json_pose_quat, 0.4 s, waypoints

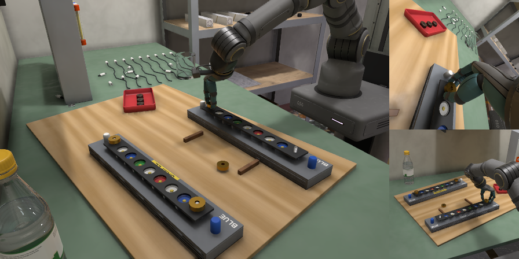R 527 -46 71, 1 0 -100, -25 -97 0, 21, tips 12 20 104, 18 54 106, 3 54 105. Base. Camera 911 655 411, -38 -80 -47, -90 44 -3
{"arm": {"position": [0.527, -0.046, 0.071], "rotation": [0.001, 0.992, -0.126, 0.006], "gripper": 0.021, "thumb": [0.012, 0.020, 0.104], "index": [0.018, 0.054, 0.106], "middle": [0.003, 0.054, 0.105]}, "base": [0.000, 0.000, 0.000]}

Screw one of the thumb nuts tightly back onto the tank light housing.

{"arm": {"position": [0.526, -0.045, 0.071], "rotation": [0.001, 0.899, -0.438, 0.002], "gripper": 0.007, "thumb": [0.013, 0.033, 0.102], "index": [0.017, 0.044, 0.103], "middle": [0.003, 0.051, 0.104]}, "base": [0.000, 0.001, 0.000]}
